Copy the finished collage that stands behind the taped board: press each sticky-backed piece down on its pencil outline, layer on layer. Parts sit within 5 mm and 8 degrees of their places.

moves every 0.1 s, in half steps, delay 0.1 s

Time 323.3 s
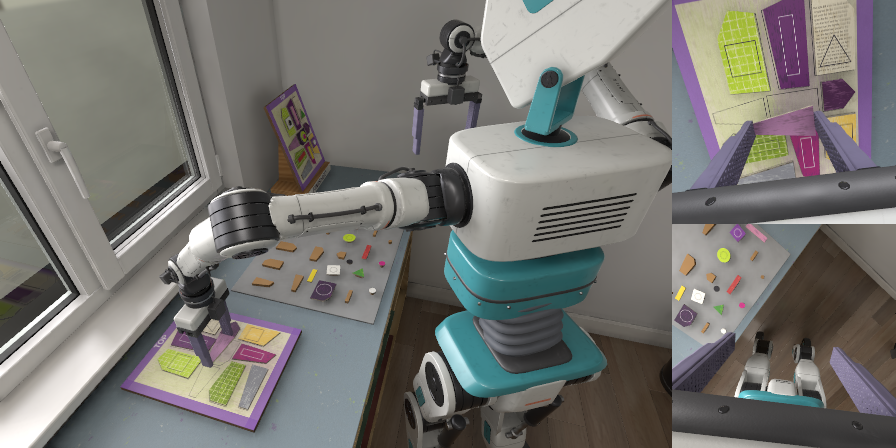C536 R563614483500600500598500520128e638559487 L419697393500600500532500595079e463579359

L468516439
L479512458
L490506478
hold
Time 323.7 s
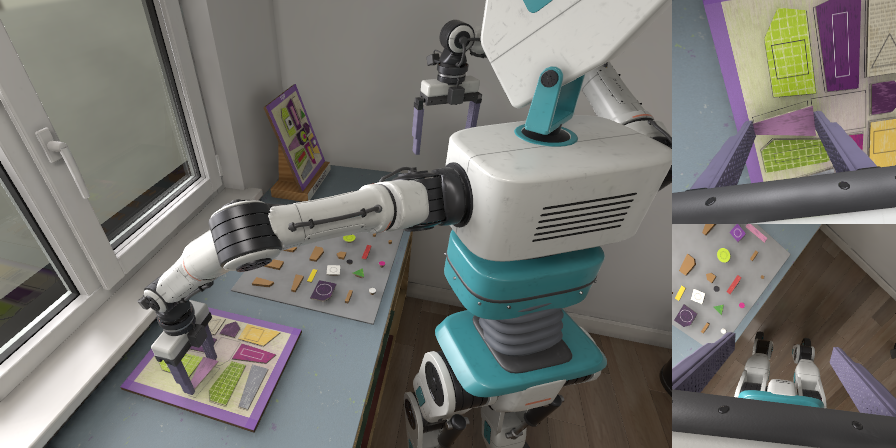C536 R563614483500600500598500520128e638559487 L413700380500600500532500595079e464582357

hold
hold
L499512502
L498524499
L498524501
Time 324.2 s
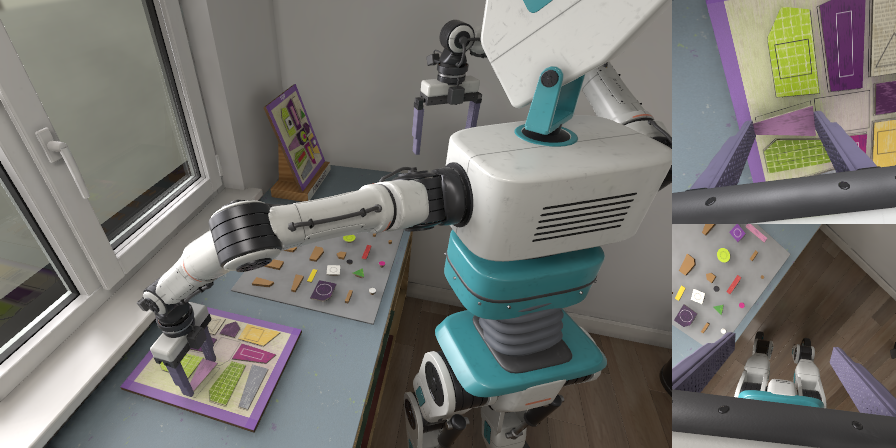C536 R563614483500600500598500520128e637559487 L413701380500600500532500595079e463583357

L500516500
L500508500
L500504500502500501510
L500502500500500500506
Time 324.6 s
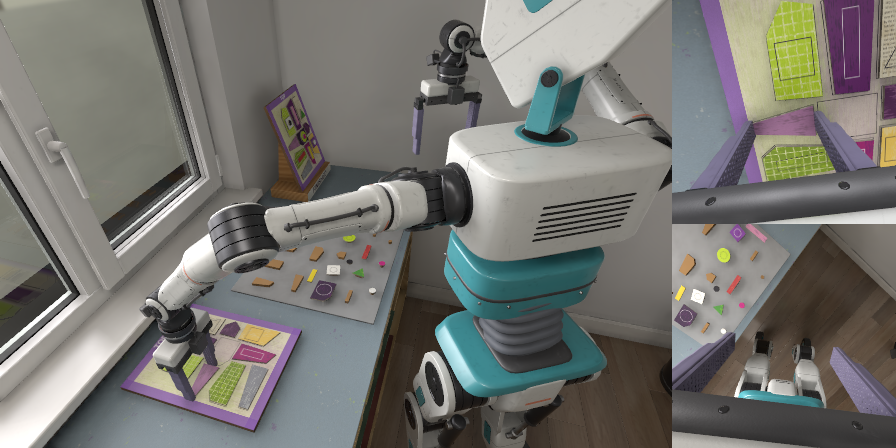C536 R563614483500600500598500520128e637559487 L412705380500600500532500595079e462585359

hold
hold
hold
hold
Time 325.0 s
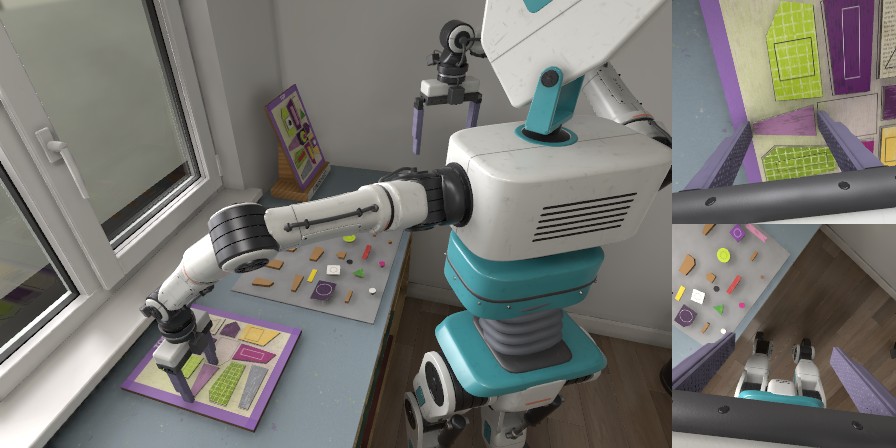C536 R563614483500600500598500520128e637559487 L412705380500600500532500595085e462585359

hold
hold
L500492500
L500484500
L501486504
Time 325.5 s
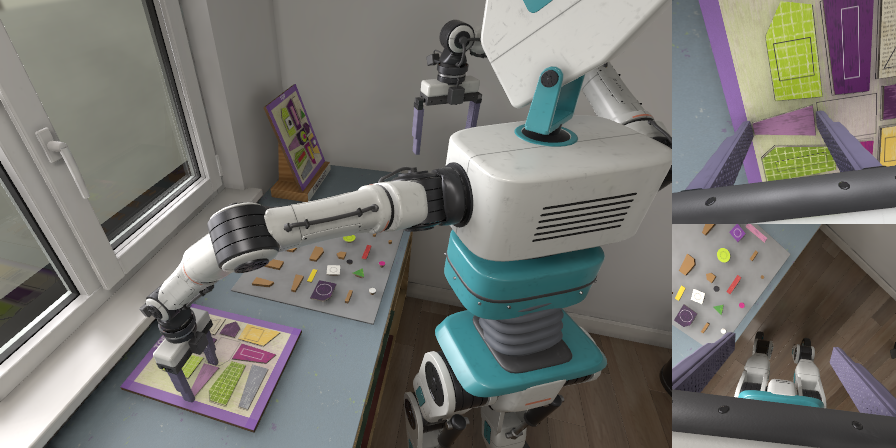C536 R563614483500600500598500520128e637559487 L413704380500600500532500595085e462585359

L505494512
L504498509
hold
hold
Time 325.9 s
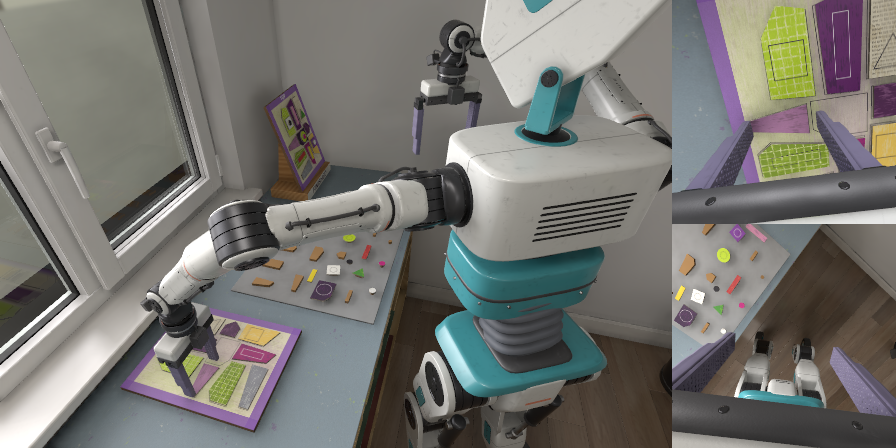C536 R563614483500600500598500520128e637559487 L413702382500600500532500595085e463583359

L500500500500500500460
L500500500500500500460
L500500500500500500460
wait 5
L500500500500500500460
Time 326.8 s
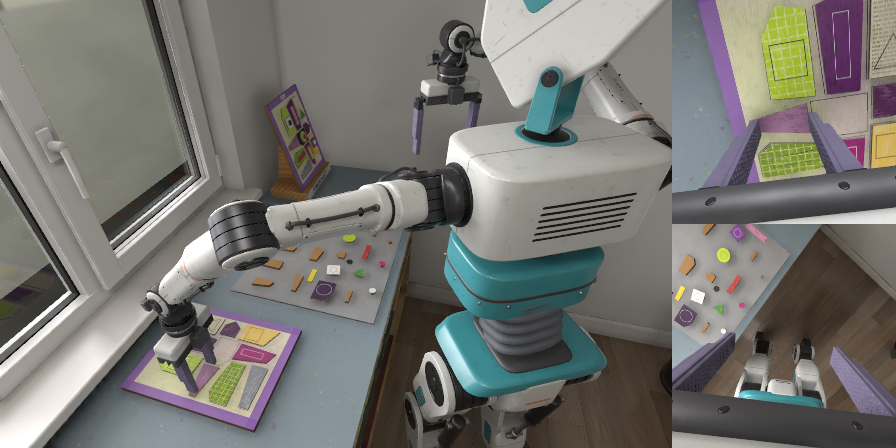C536 R563614483500600500598500520128e637559487 L413702382500600500532500595053e463583359

L500500500500500500460
L500500500500500500460
L500500500500500500460
hold
L500500500500500500476
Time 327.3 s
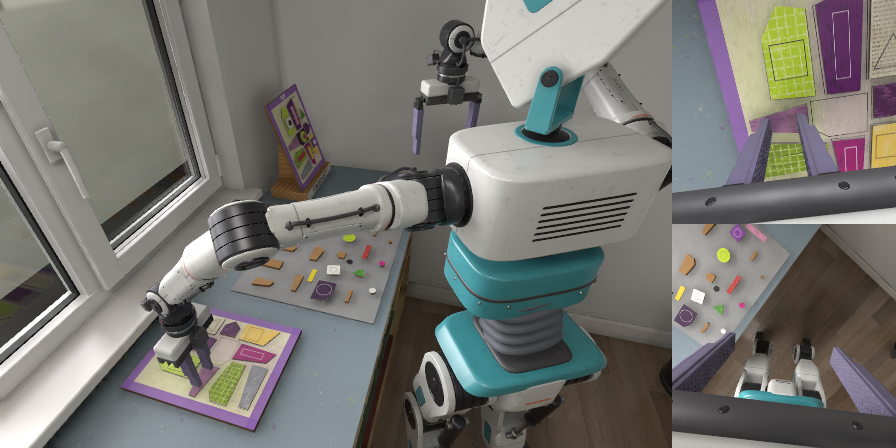C536 R563614483500600500598500520128e637559487 L413702382500600500532500595024e463583359

hold
hold
L500502500
L500506500
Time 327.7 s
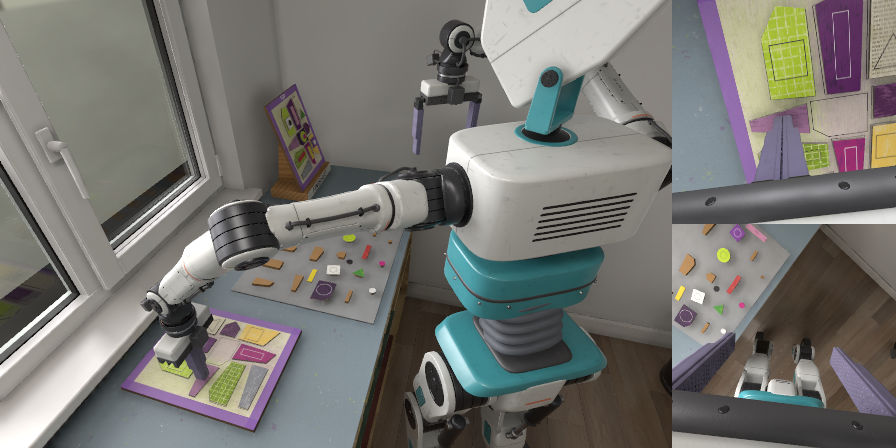C536 R563614483500600500598500520128e637559487 L413702382500600500532500595000e463583359

L500512500
L500516500
L499516502
L499516502
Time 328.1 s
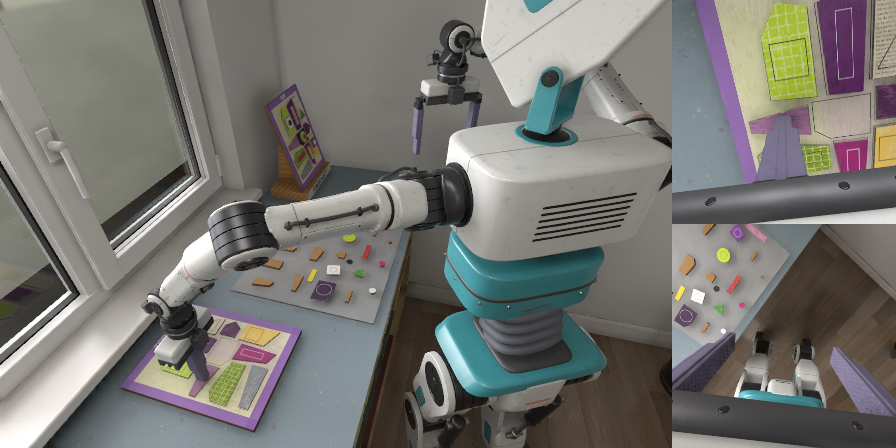C536 R564614483500600500598500520128e637559487 L413704382500600500532500595000e462584359

hold
hold
L499494502
L501476502500500500540
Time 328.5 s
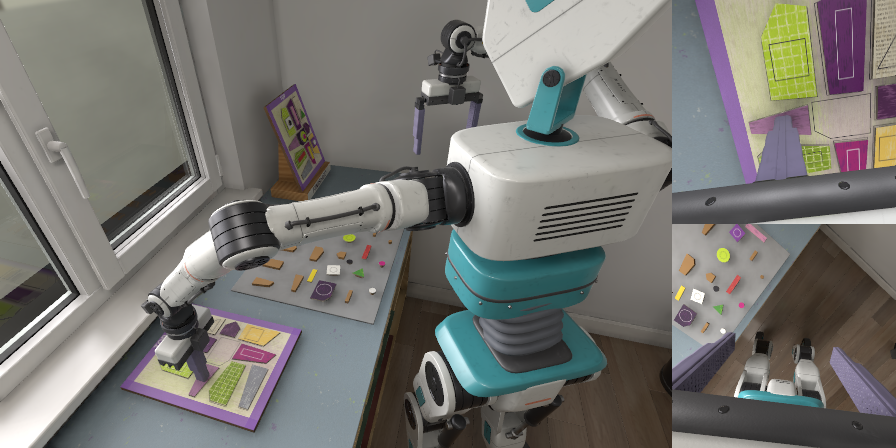C536 R564614483500600500598500520128e638559487 L413704382500600500532500595000e462584360

L511464512502500501540
L526466524502500501540e513478483
L544478542500500500540e512478489
L560488559500500500540
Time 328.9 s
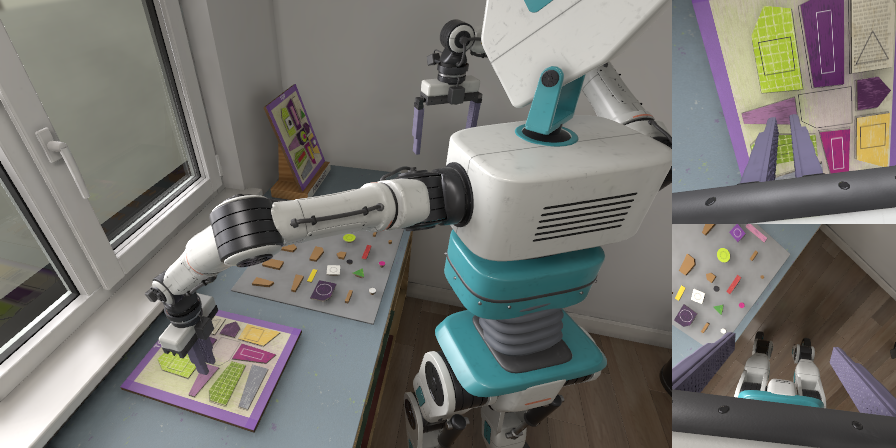C536 R564614483500600500598500520128e637559487 L417697386500600501532500595028e464580356

L568492568500500500540
L572494569500500500533
L571496571
L572498569501500498500e492502512
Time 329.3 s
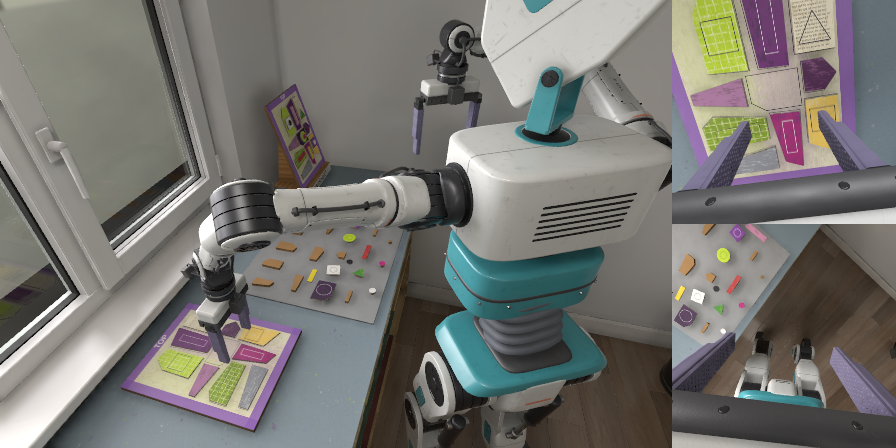C536 R563614483500600500598500520128e637559487 L432696400499600500532500595090e465575358

L572500569e490510514
L569500570e486514519
L572500569
L571502571
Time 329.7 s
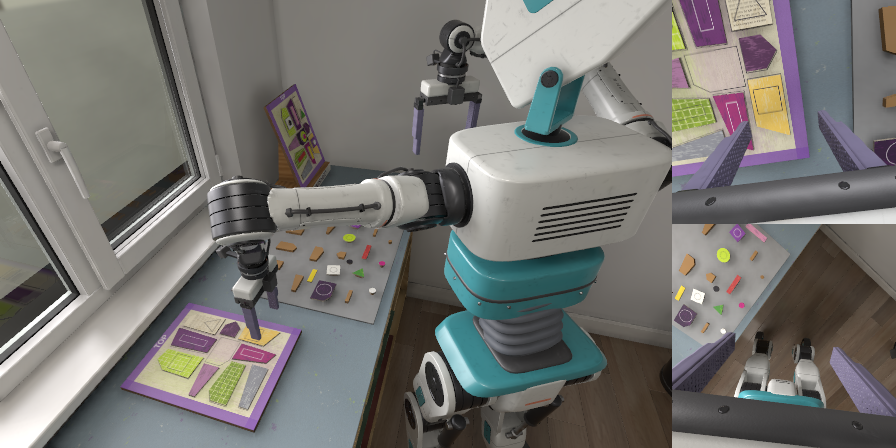C536 R563614483500600500598500520128e637559487 L448695416500600500532500595090e463576362

L572504569
L572506569
L572506569
L569506570
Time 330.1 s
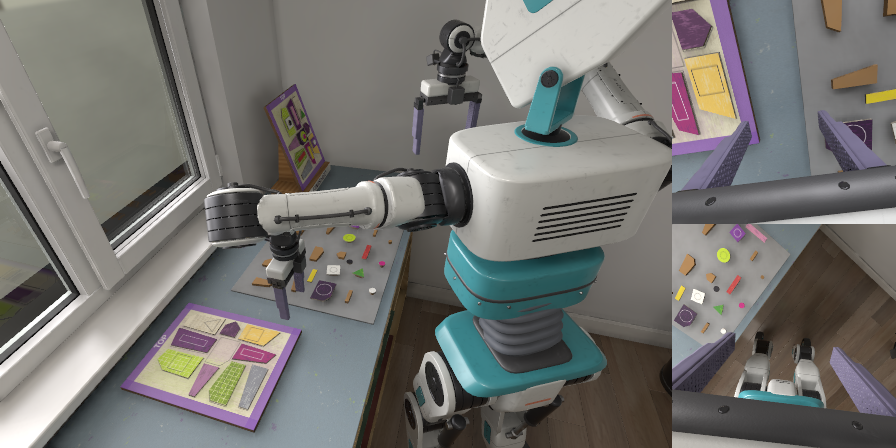C536 R563614483500600500598500520128e637559487 L464696431500600500532500595090e458583370

L566508567
L562508560500502500500
L549506546
L532504532
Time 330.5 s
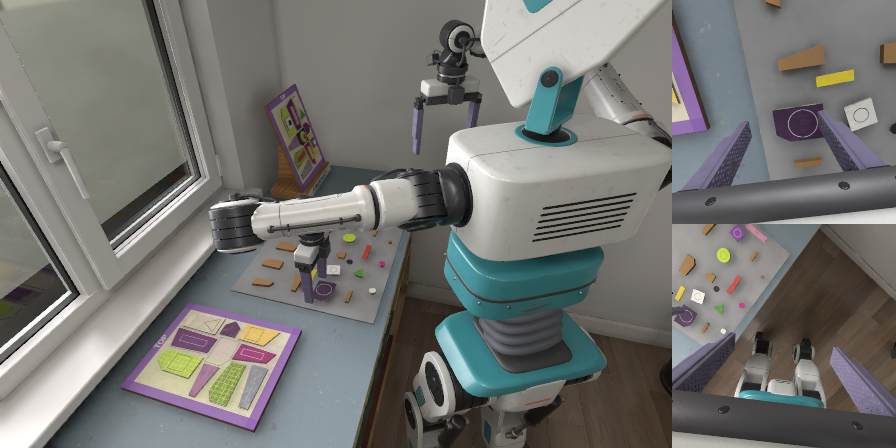C536 R563614483500600500598500520128e637559487 L479698445500600500533500594090e454596382

L516502515
hold
L500500500
hold
L500502500
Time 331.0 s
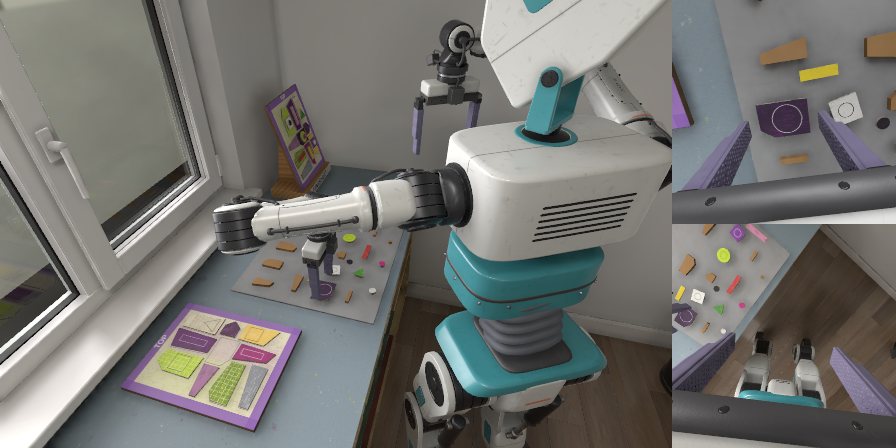C536 R563614483500600500598500520128e637559487 L482698448500600500533500594090e453600386

L500514500
L500524500
L501526498
L500522500
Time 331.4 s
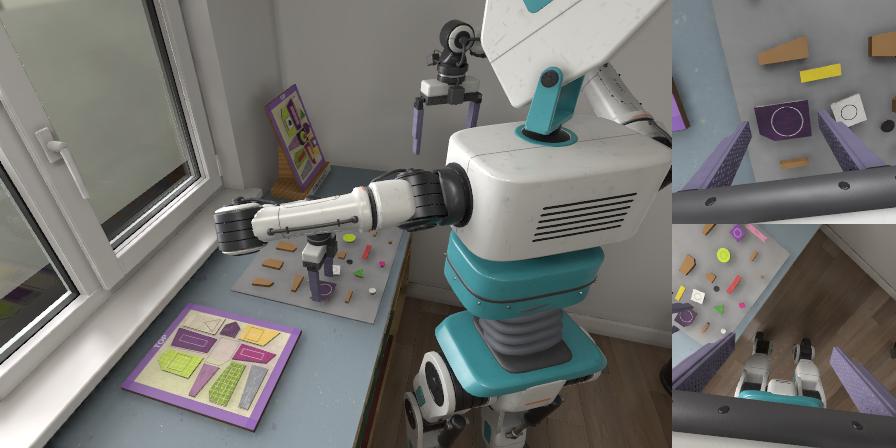C536 R563614483500600500598500520128e637559487 L482701448500600500533500594090e453601387

L500514500
L500508500
hold
hold
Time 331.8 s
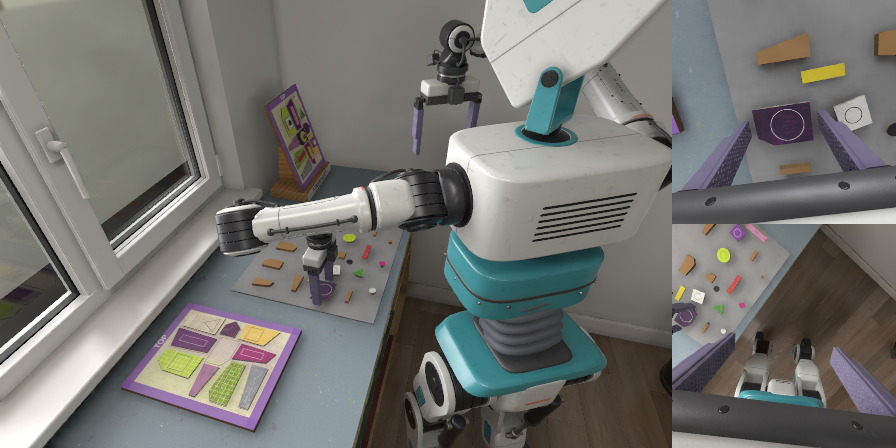C536 R563614483500600500598500520128e637559487 L482705448500600500533500594090e453603388

L500500500500500500479
hold
hold
hold
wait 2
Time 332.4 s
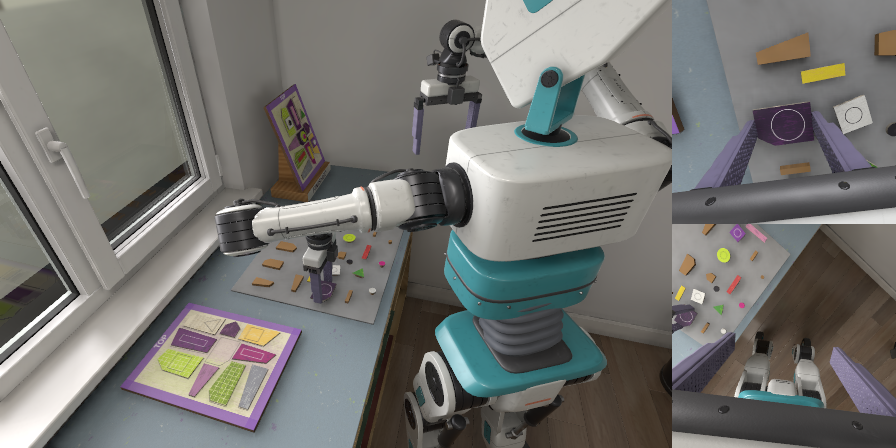C536 R563614483500600500598500520128e637559487 L482705448500600500533500594073e453603388

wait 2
L500482500
L498466499
L490462491
L478466481
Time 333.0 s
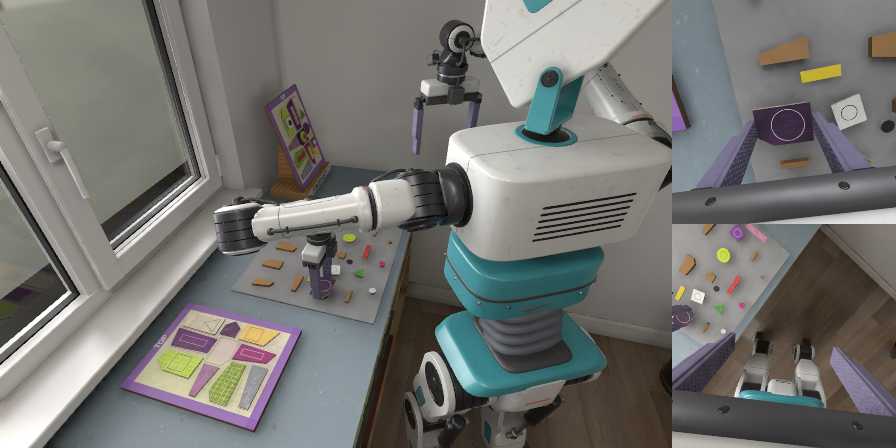C536 R563614483500600500598500520128e637559487 L481700448500600500533500594073e453601387

L458464467
L441462454
L433466445501498498500e520440431
L428472441
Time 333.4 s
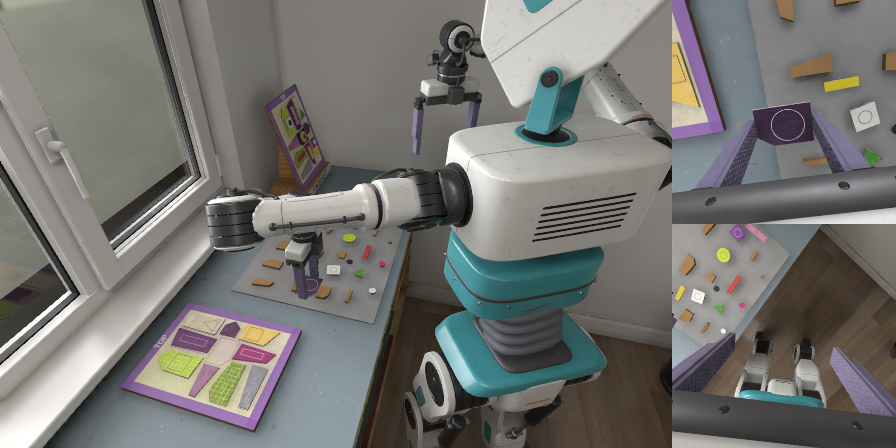C536 R563614483500600500598500520128e637559487 L471692440500600500533500594073e455591377

L426478441
L424484440
L424494440
L424502440
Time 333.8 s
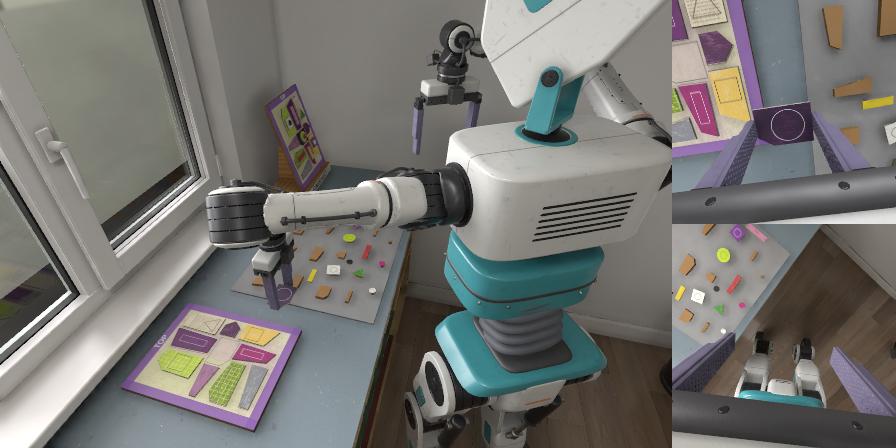C536 R563614483500600500598500520128e637559487 L454687426501600501532499595073e460579364

L426512441499500502500e512492479
L426520441
L426526441499498502500
L429532442
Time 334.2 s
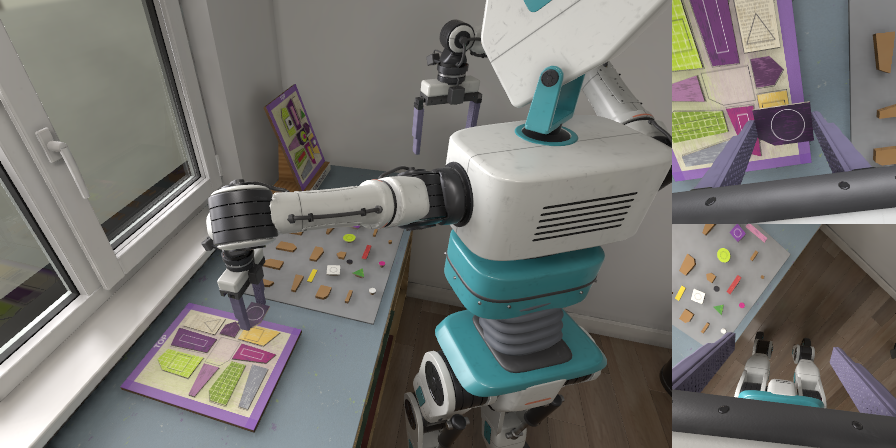C536 R563614483500600500598500520128e638559487 L437690413500600501532499595073e463577360

L434536447
L439534453
L452528465
L467520476
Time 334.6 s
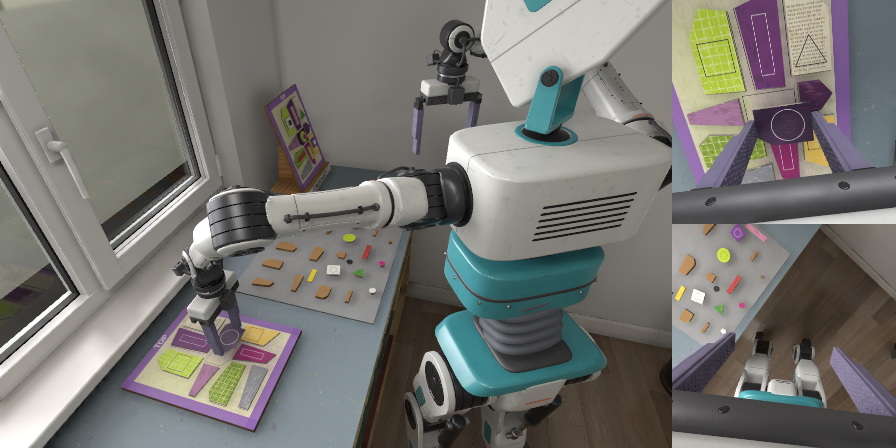C536 R563614483500600500598500520128e638559487 L423698402500600501531499595073e462580361

L485510487
hold
hold
L500508500
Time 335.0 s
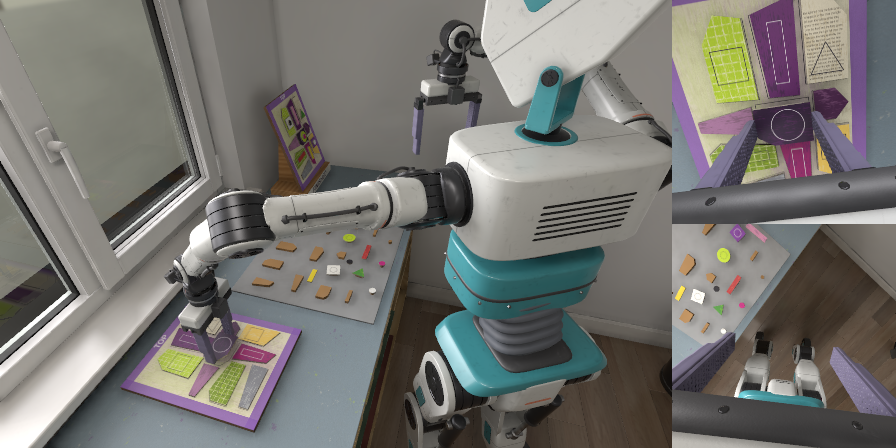C536 R563614483500600500598500520128e638559487 L420700400500600500531500595073e461581362

L499518502
L499518502
L500512500
L500508500
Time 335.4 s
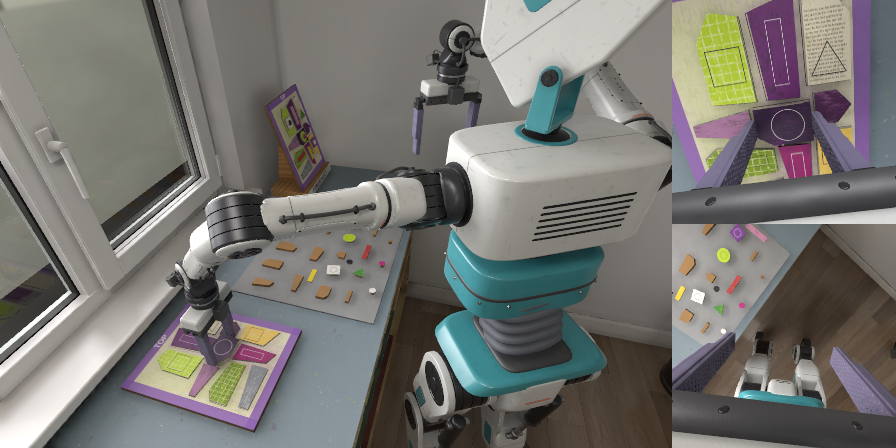C536 R563614483500600500598500520128e638559487 L420703400500600500531500595073e460583364

L500506500500500500510
L500502500500500500506
hold
hold
hold
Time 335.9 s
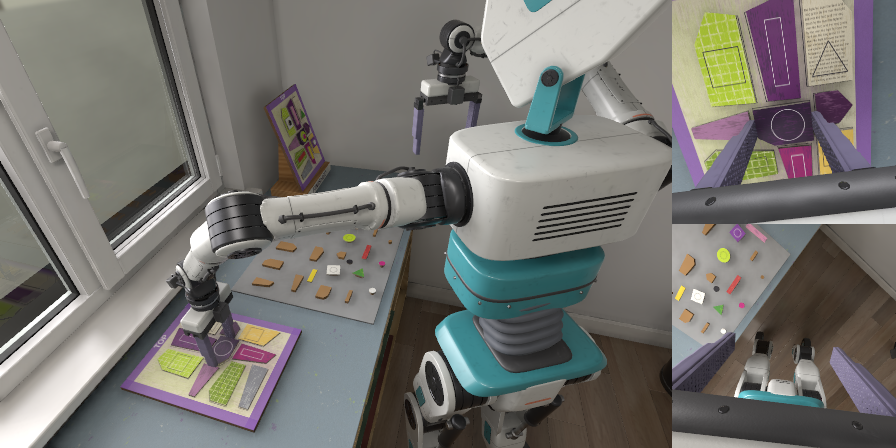C536 R563614483500600500598500520128e638559487 L420704400500600500531500595073e460583364

hold
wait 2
L500496500
L500490500
hold
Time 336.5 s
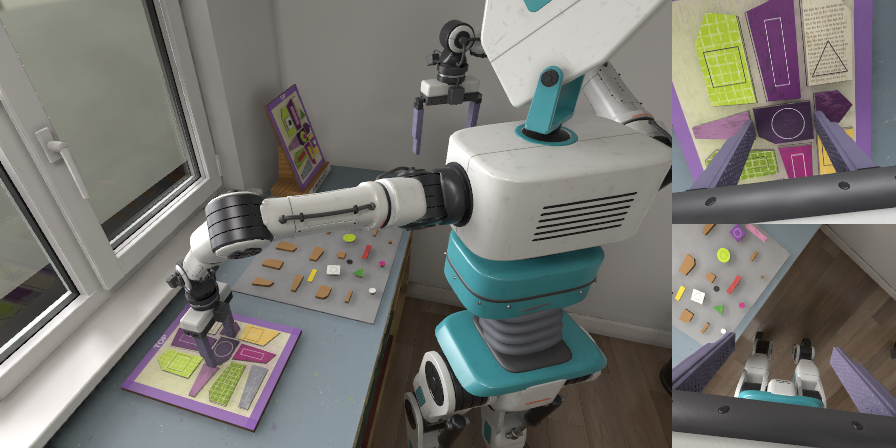C536 R563614483500600500598500520128e638559487 L420704400500600500531500595079e460583364

L501496502
L501498502500500500460
L499498502500500500460
L499500502500500500460
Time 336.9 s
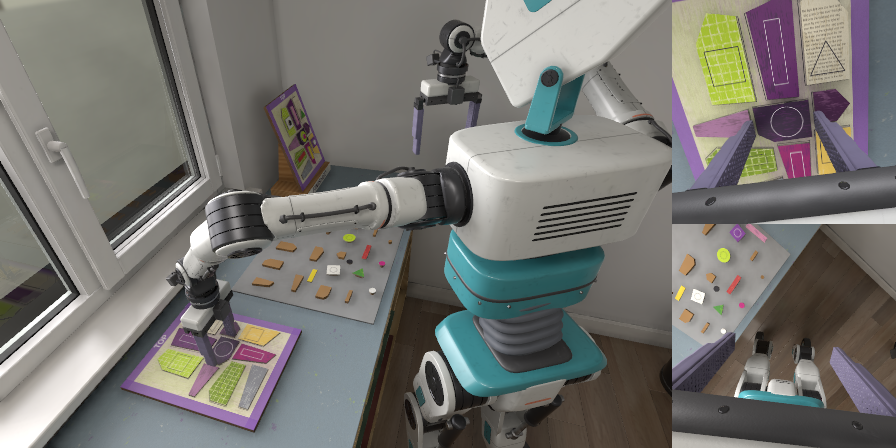C536 R563614483500600500598500520128e638559487 L420702400500600500531500595079e460582364

hold
L500500500500500500460
L498500499500500500460
L500500500500500500461
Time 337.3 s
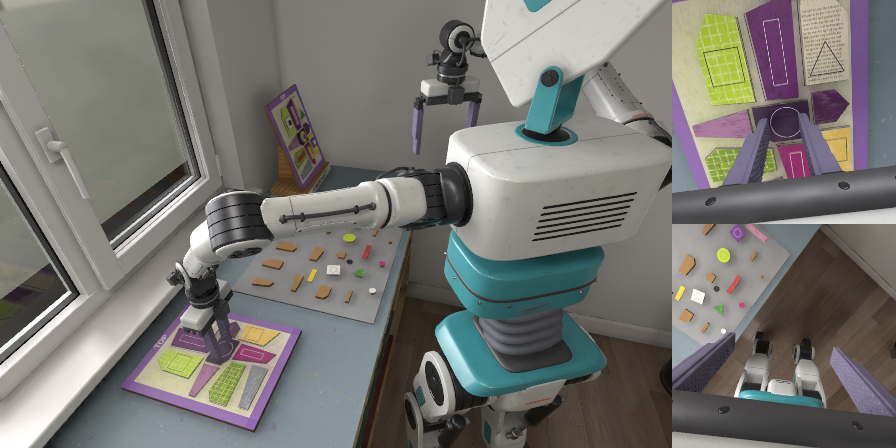C536 R563614483500600500598500520128e638559487 L420702400500600500531500595039e460582364

L500500500
hold
hold
hold
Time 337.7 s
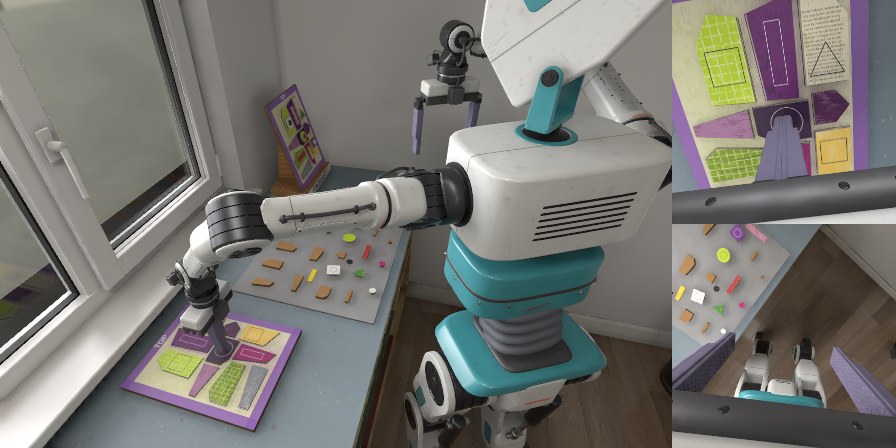C536 R563614483500600500598500520128e638559487 L420702400500600500531500595000e460582364

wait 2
L500506500
L500512500
L500516500
L502518501
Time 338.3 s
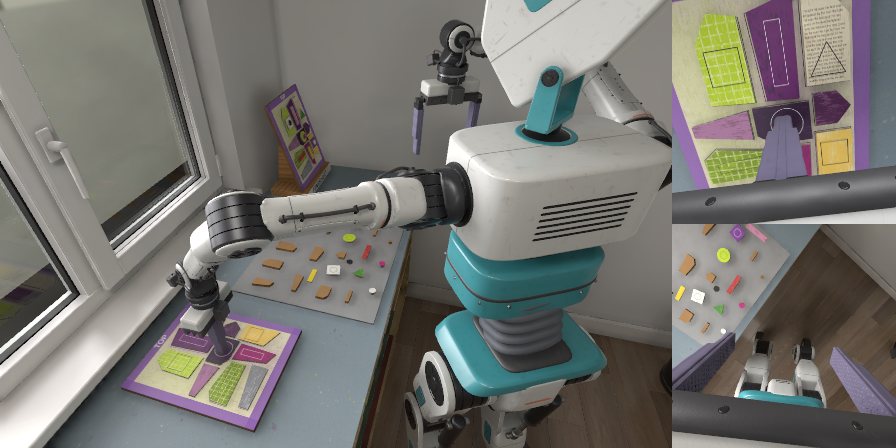C536 R563614483500600500598500520128e638559487 L420704400500600500531500595000e460583364

hold
hold
hold
hold
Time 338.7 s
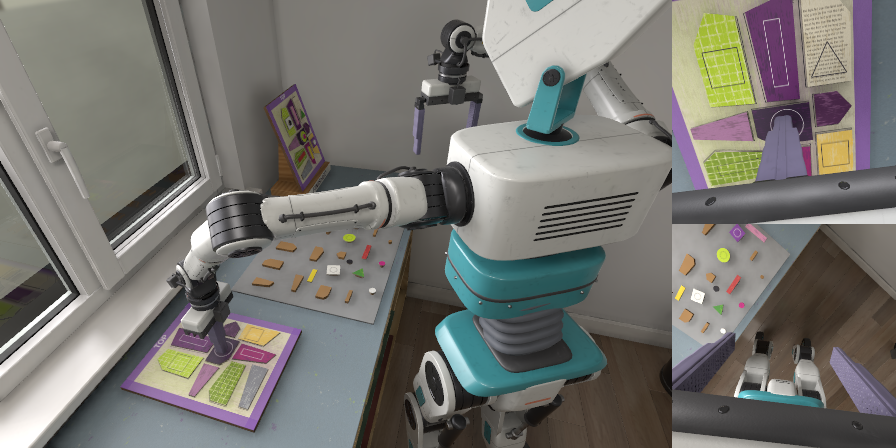C536 R564614483500600500598500520128e638559487 L420704400500600500531500595000e459583365

L502494501e505500489
L504476501500500500540
L511464512500498500540
L526466524500496500540
